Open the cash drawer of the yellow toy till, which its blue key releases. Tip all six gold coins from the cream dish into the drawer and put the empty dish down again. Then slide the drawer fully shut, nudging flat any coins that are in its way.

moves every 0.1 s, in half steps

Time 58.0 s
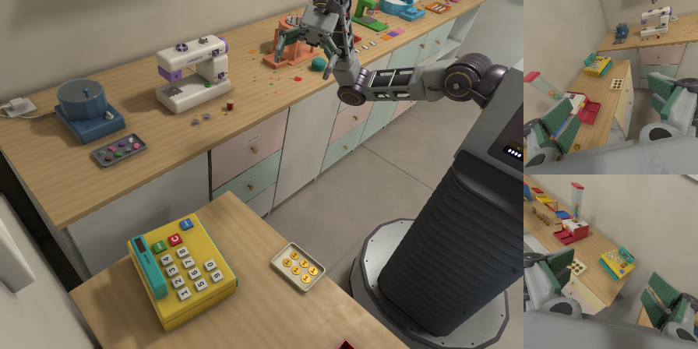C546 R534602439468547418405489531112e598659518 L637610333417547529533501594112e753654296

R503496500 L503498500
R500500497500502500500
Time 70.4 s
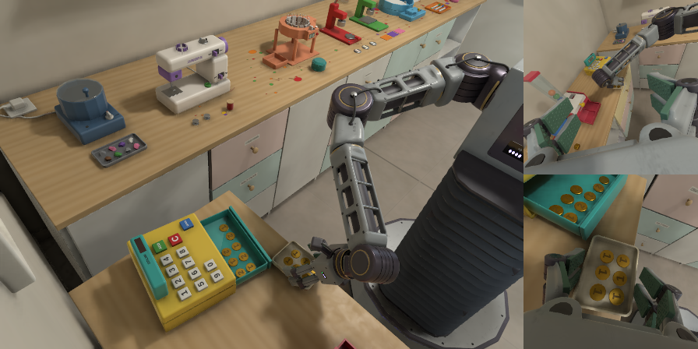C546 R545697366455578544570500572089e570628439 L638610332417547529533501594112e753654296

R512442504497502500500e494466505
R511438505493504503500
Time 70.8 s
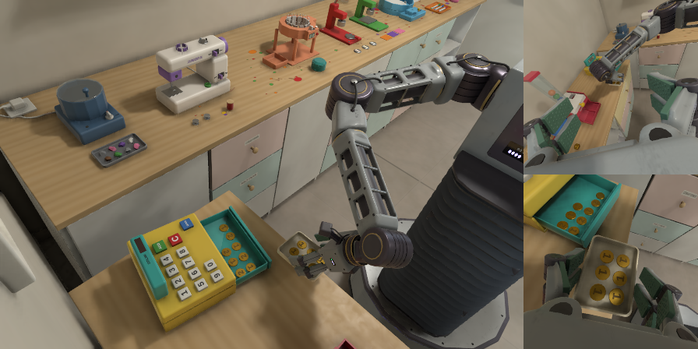C546 R547686367455579541571504571089e568621443 L638610332417547529533501594112e753654296

R483466510473516510500
R472476512467518511500
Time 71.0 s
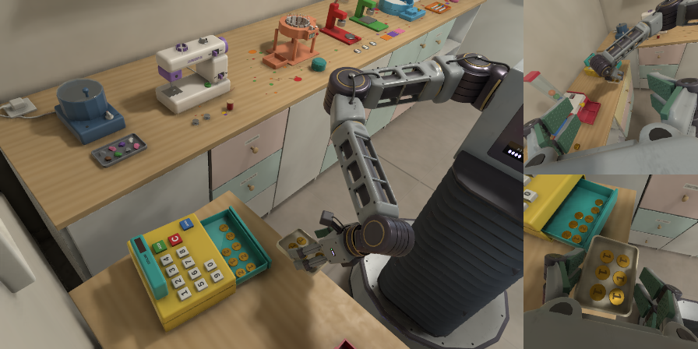C546 R545681367453581535575515565089e567620447 L638610332417547529533501594112e753654296

R464478513465520512500
R461478514466522510500
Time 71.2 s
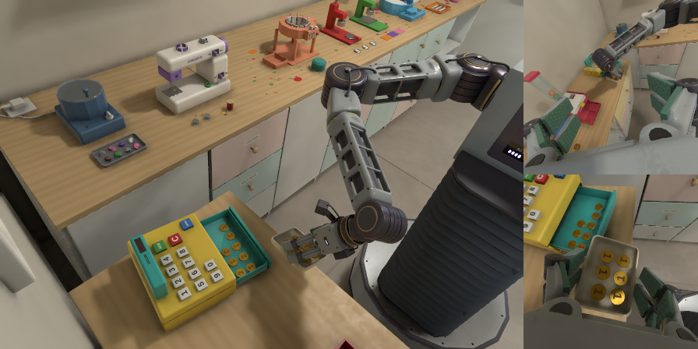C546 R541679369452583528578526556089e566620453 L638610332417547529533501594112e753654296

R458478514467522506500
R457478516465522504500
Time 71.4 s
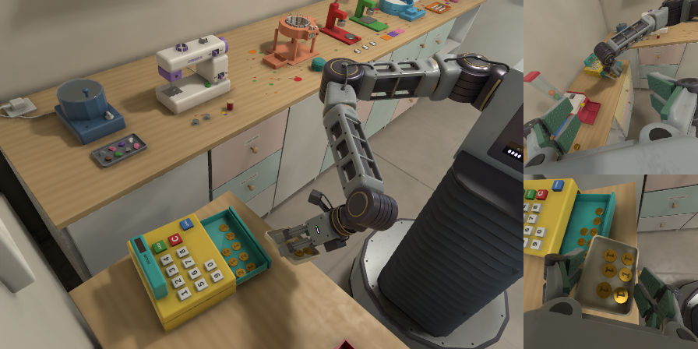C546 R537677370452585521582534546089e566620458 L638610332417547529533501594112e753654296

R457480516464524502500
R455478515465526497500
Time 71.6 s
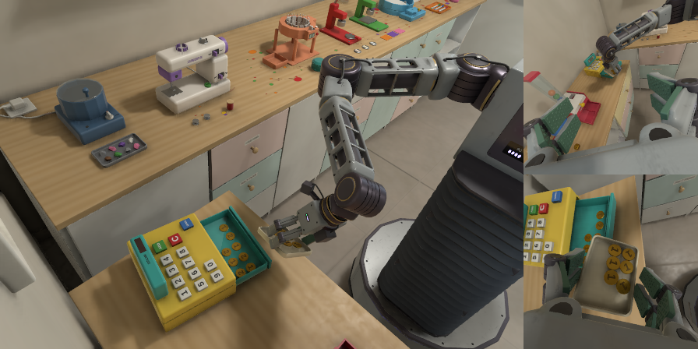C546 R532675372453587514585540533089e565620464 L638610332417547529533501594112e753654296

R455478515466526496500
R454478516469526495500
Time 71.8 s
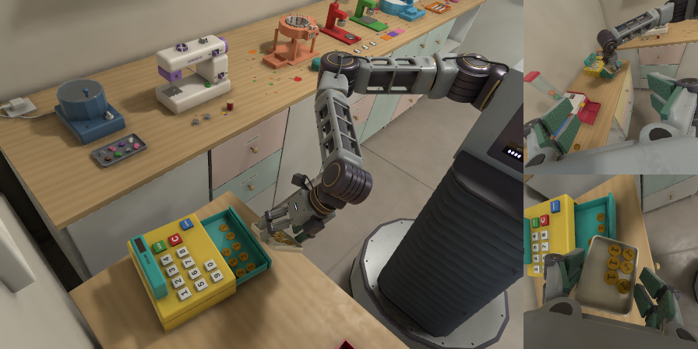C546 R528674372456589509588542523089e565621469 L638610332417547529533501594112e753654296

R456478517471528492500
R457478516473528490500
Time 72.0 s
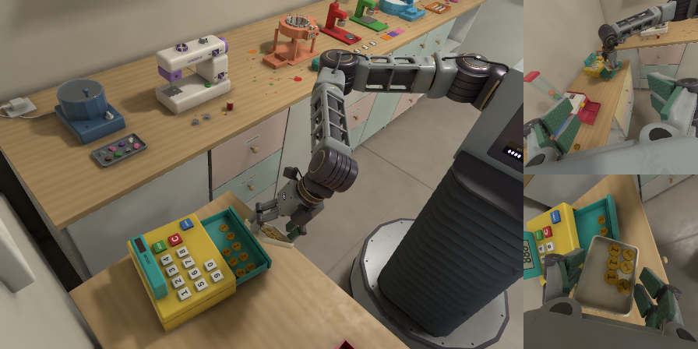C546 R522672375460591502591540505089e566621472 L638610332417547529533501594112e753654296

R462480512477524491500e504520515
R469484510481520492500e507546505
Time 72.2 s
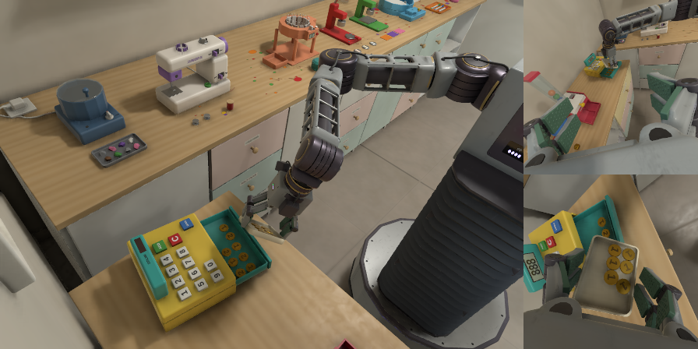C546 R517670376463593497593537493089e566622475 L638610332417547529533501594112e753654296

R472488512483518493500e506556495
R470490511485518494500e510562490
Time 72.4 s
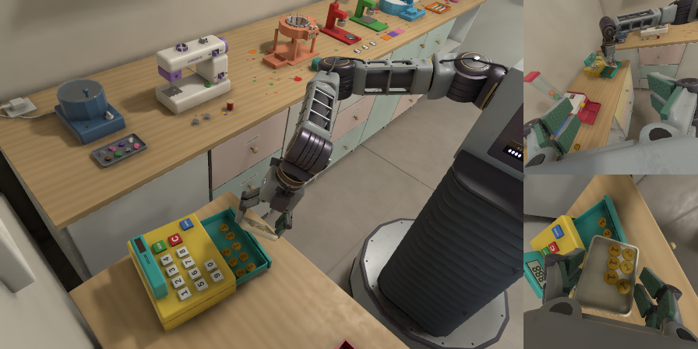C546 R515669376465594494593534486089e567628475 L638610332417547529533501594112e753654296

R469488510485520494500e511562481
R469490510487520494500e513558475
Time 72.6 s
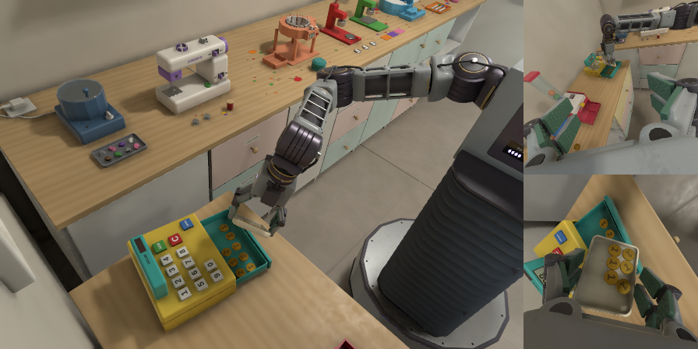C546 R510668377468594490593529476089e568635474 L637610332417547529533501594112e753654296

R466494510486522492500e514556470
R461502509483526493500e518562461
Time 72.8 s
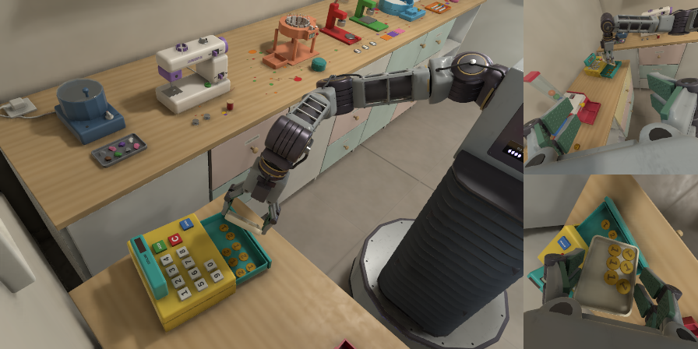C546 R506667378470595488591525467089e569641471 L638610332417547529533501594112e753654296

R457508509483528493500e521560453
R457514506481528492500e525558441
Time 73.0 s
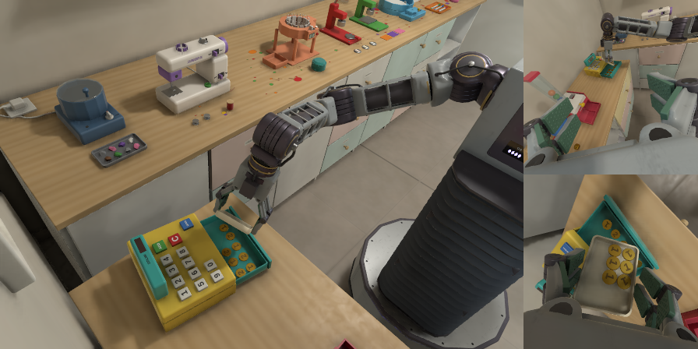C546 R502668379472595484588519456089e572647467 L637610332417547529533501594112e753654296

R460520501483530490500e529554432
R468524500484530488500e529548428
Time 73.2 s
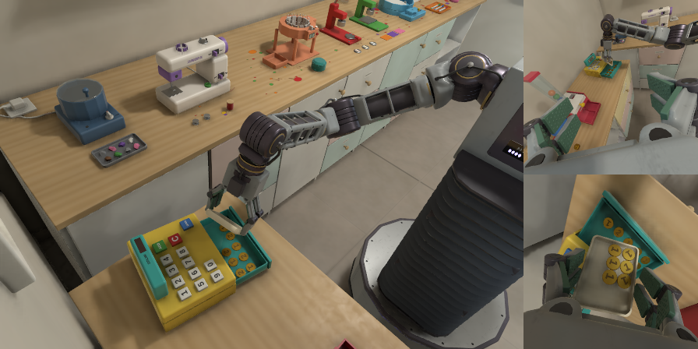C546 R497671379474595480583511446089e575653460 L637610332417547529533501594112e753654296

R478522497485526490500e527538431
R486516495490522493500e523524443
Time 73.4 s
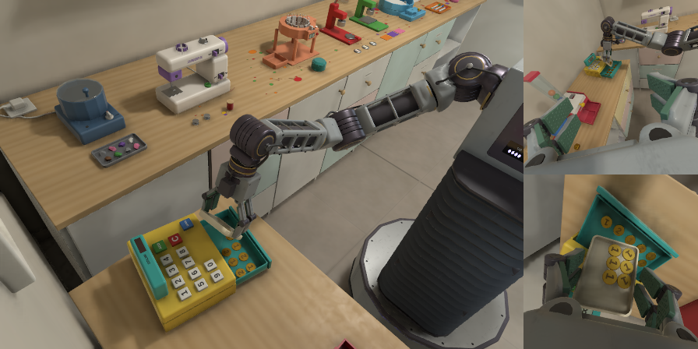C546 R494674379477595477578504437089e578658453 L637610332417547529533501594112e753654296

R492508497493514495500e516512457
R497498498497508498500e509502474
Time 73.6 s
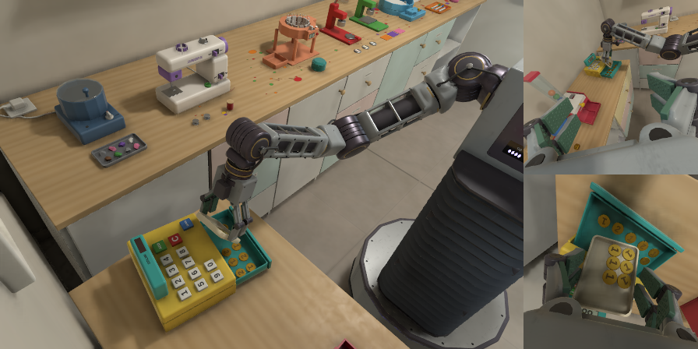C546 R493675379477595476574501433089e580660449 L637610332417547529533501594112e753654296

R501496498
hold
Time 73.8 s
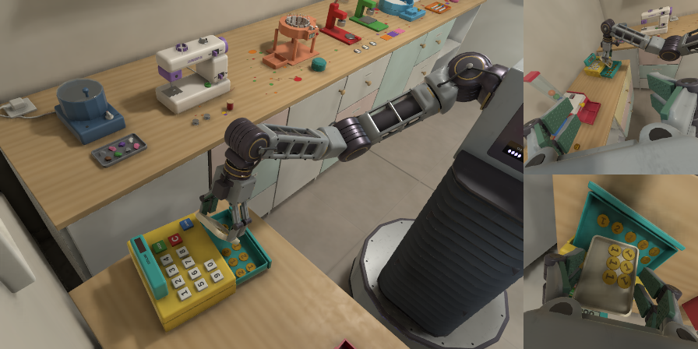C546 R492675379478595476573500431089e580660448 L638610332417547529533501594112e753654296

hold
hold
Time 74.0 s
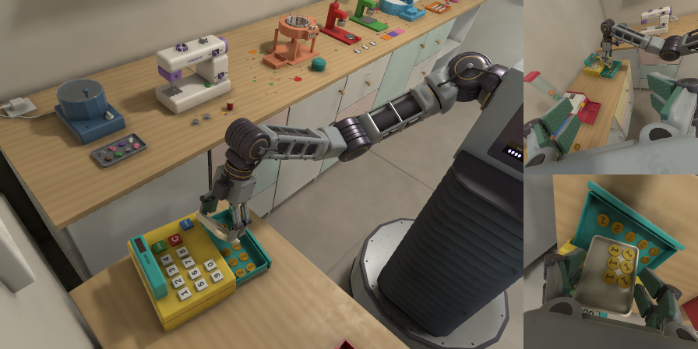C546 R493675378478594476573500432089e580660448 L638610332417547529533501594112e753654296

hold
hold
R503492500
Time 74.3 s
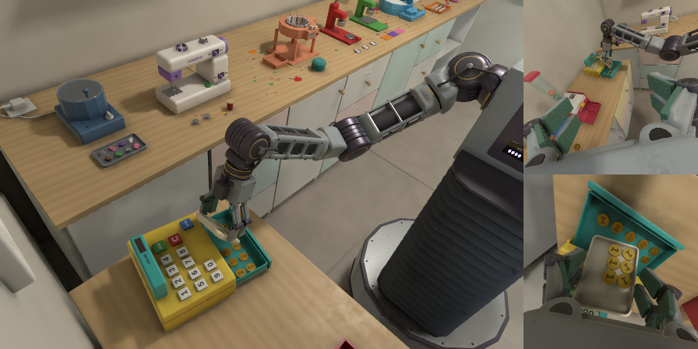C546 R493675378478594476573500432089e580660448 L638610332417547529533501594112e753654296

hold
hold
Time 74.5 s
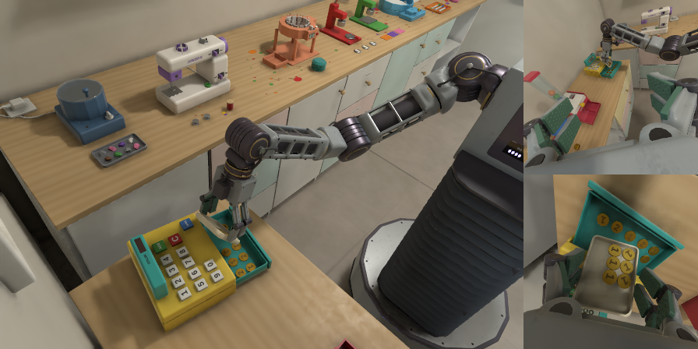C546 R493675378478594476573500432089e580660448 L638610332417547529533501594112e753654296

hold
R502496504497500505500
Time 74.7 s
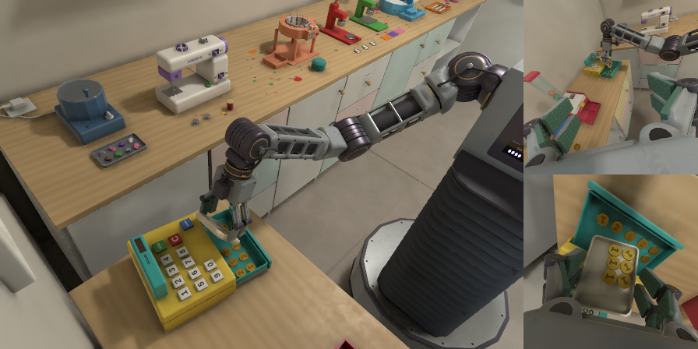C546 R493675378478594476573500432089e580660448 L638610332417547529533501594112e753654296

R502498504493500507500
R503502507487500511500
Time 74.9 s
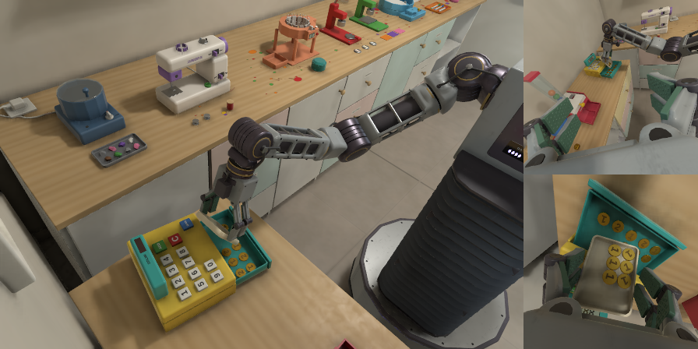C546 R493675379475593474573500432089e581662450 L638610332417547529533501594112e753654296

R503502507484500516500e525540520
R503504507479500519500
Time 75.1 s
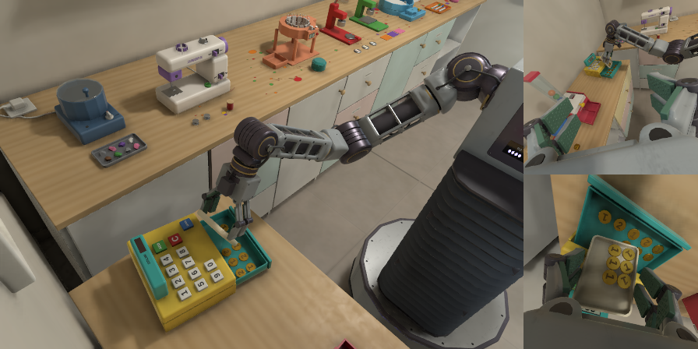C546 R493676379470590468573500432089e584666452 L638610332417547529533501594112e753654296

R503506507477500523500
R503506510475500524500
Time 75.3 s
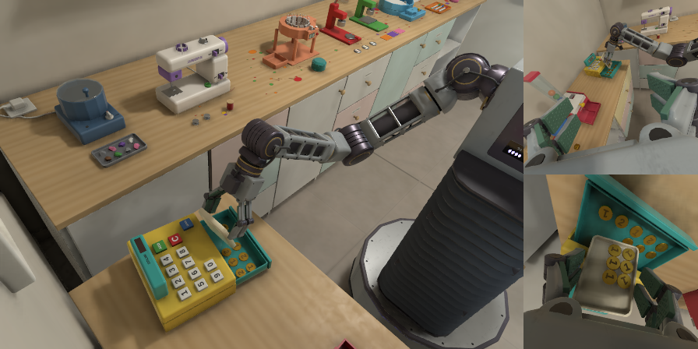C546 R493677380461582459573500432089e588672456 L638610332417547529533501594112e753654296

R505504511475500524500
R505502511478502521500
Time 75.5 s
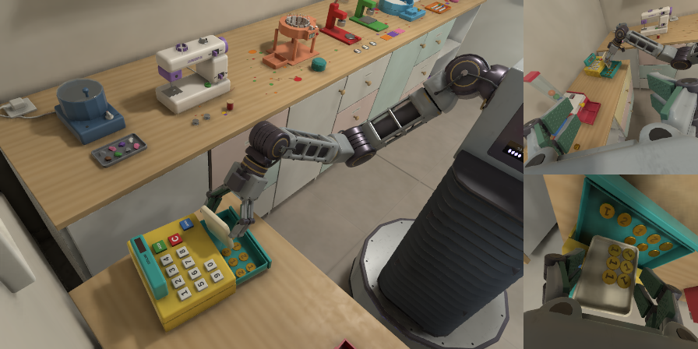C546 R493678381455575451573500432089e592677461 L638610332417547529533501594112e753654296

R506502509482502519500
R506502509483500517500
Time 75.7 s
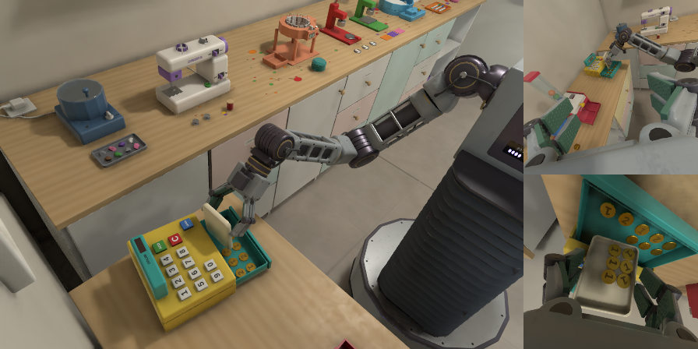C546 R494678382450568447573500431089e597681464 L638610332417547529533501594112e753654296

R506502509484500516500
R507502510484500516500
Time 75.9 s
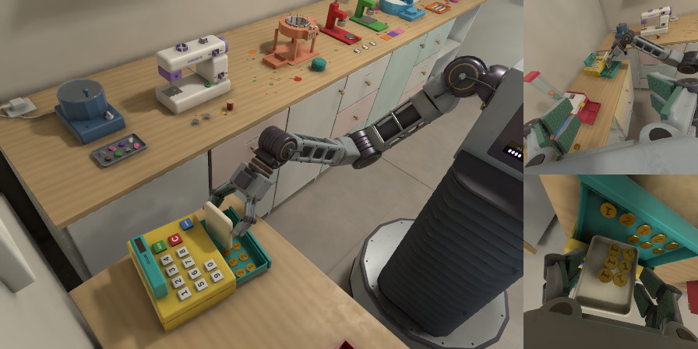C546 R494679382447564444573500432089e600685466 L638610332417547529533501594112e753654296

R509502509484500516500
R509502509485500514500
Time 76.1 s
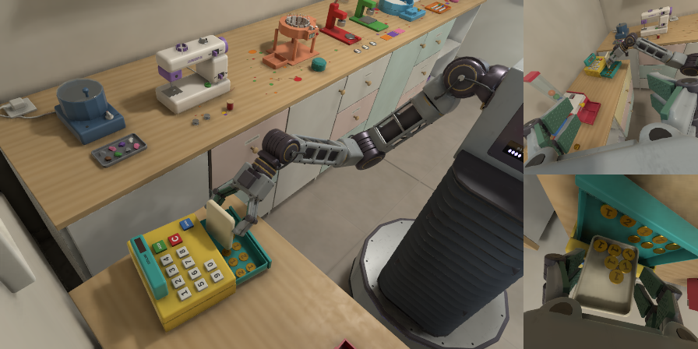C546 R495679383443555439573500432089e605687468 L638610332417547529533501594112e753654296

R509500509485500514500
R509500511485500514500e542526496
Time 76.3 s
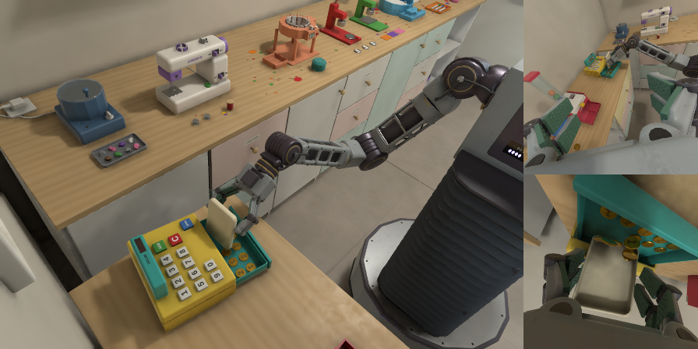C546 R496680384441549436573500432089e608690470 L638610332417547529533501594112e753654296

R510502510485500514500e548528480
R508502506488500513500e541522487
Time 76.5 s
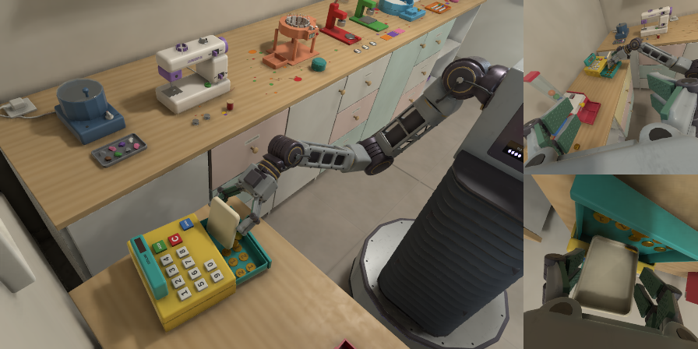C546 R497680385439544434573499432089e614693468 L638610332417547529533501594112e753654296

R505500506489502512500
R505500506491502509500
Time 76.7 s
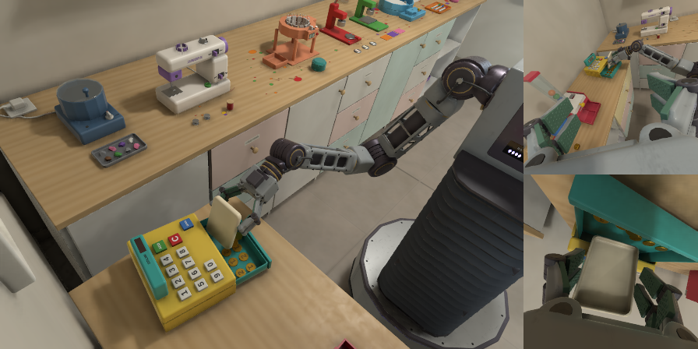C546 R497681385437539433573500432089e617694468 L638610332417547529533501594112e753654296

R504498505494500505500
R503498502498500503500
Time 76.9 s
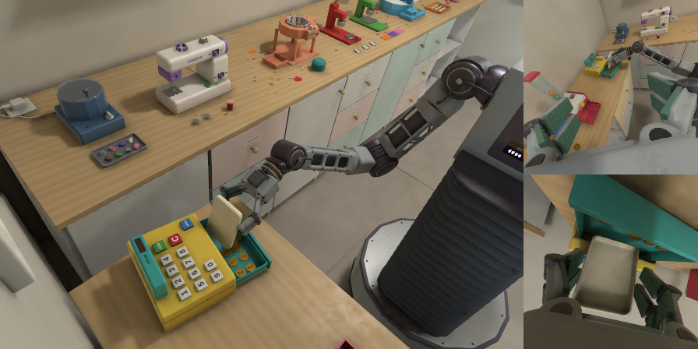C546 R498681386436535432573500432089e618695469 L638610332417547529533501594112e753654296

hold
hold
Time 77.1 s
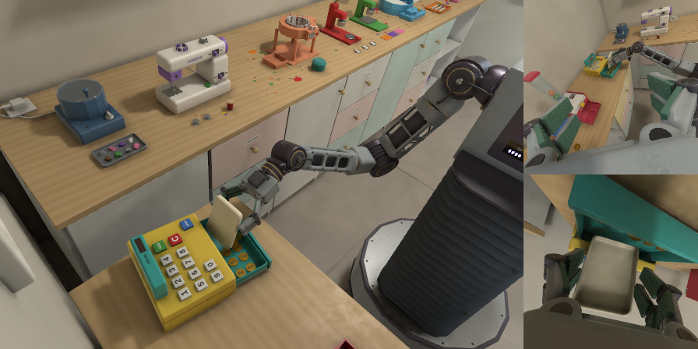C546 R498681386436535432573500431089e619695469 L638610332417547529533501594112e753654296

hold
R508484503504500498500
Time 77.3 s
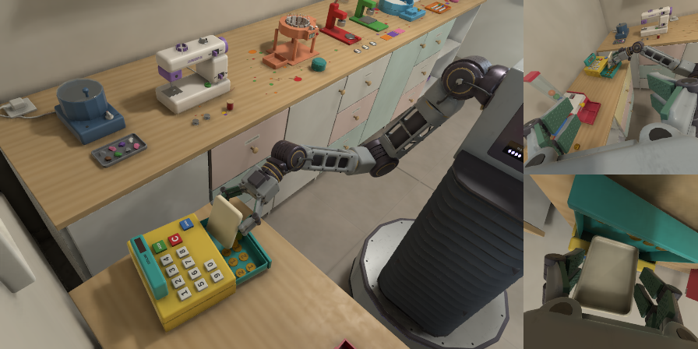C546 R498681386436536432573500431089e619695469 L638610332417547529533501594112e753654296

R513470506512500494500
R520456507525498493500
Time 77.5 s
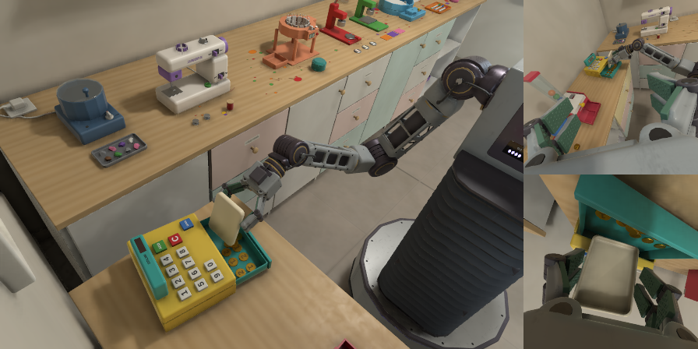C546 R499677387437541434573502432089e618695469 L638610332417547529533501594112e753654296

R527452507540498496500
R534450504555498502500
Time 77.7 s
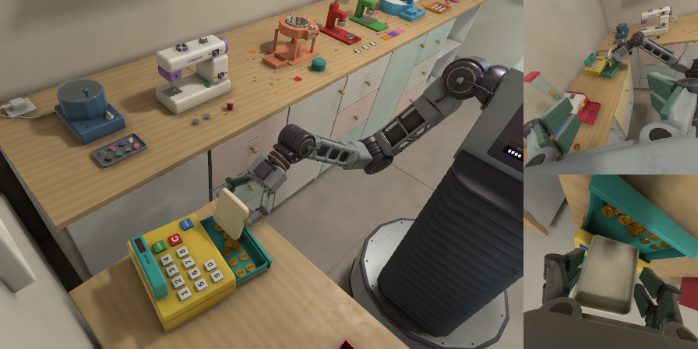C546 R501673387437549439573510433089e613693469 L638610332417547529533501594112e753654296

R543456499564496506500
R546468491566492508500e431456510
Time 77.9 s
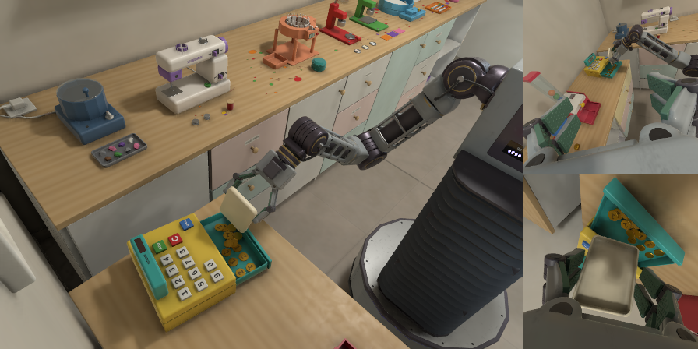C546 R507668387436562454574532440089e607689470 L638610332417547529533501594112e753654296

R545480485561488504500e426446521
R547490482560484501500e423436519
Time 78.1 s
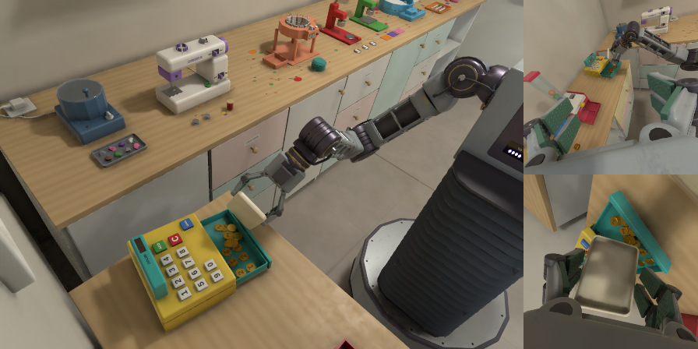C546 R511667386436568464575542449089e600684472 L638610332417547529533501594112e753654296

R557500475567478496500e427434492
R568508467573472491500e435438461
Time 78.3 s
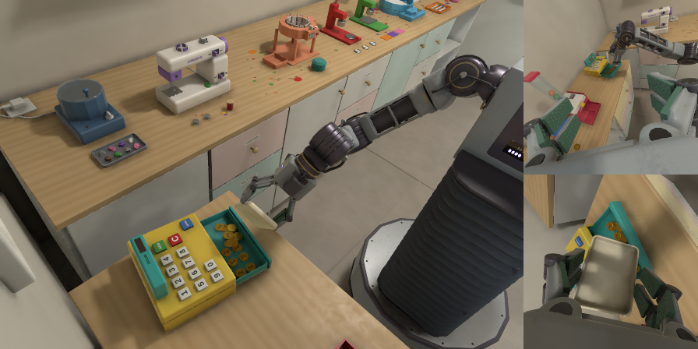C546 R518668382440577480579554472089e592677473 L637610332417547529533501594112e753654296

R572514461574466489500e446446444
R567518462569466490500e461456441
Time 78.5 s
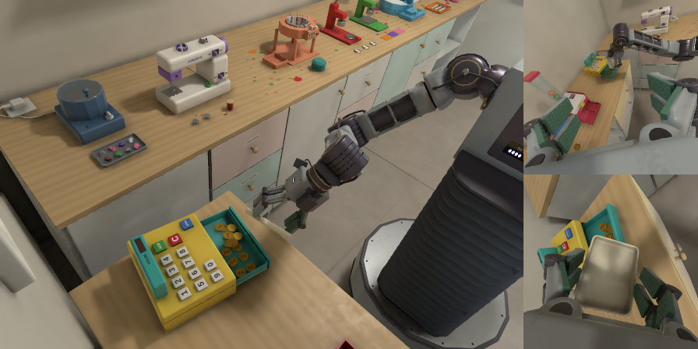C546 R524670379443582492582556491089e586671467 L637610332417547529533501594112e753654296

R551516470552472493500e476468451
R538512478535480496500e487480464 L503496502
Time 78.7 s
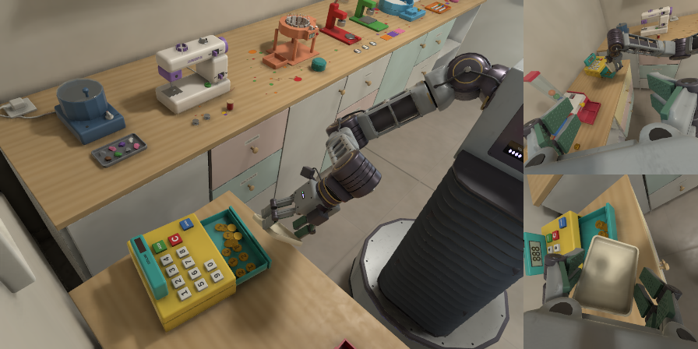C546 R530672375445584505583553515089e583667462 L638610332417547529533501594112e753654296

R533510482528482495500e490484469
R531510480528482495500e485478472
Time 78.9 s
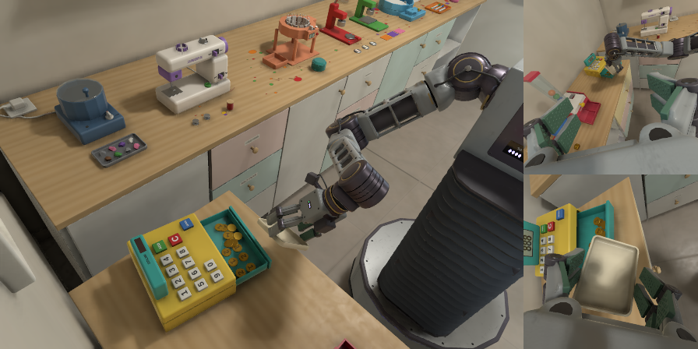C546 R533673374446584509583551523089e582666459 L638610332417547529533501594112e753654296

R530508479525482496500e468452482
R528508481523484495500e457430491
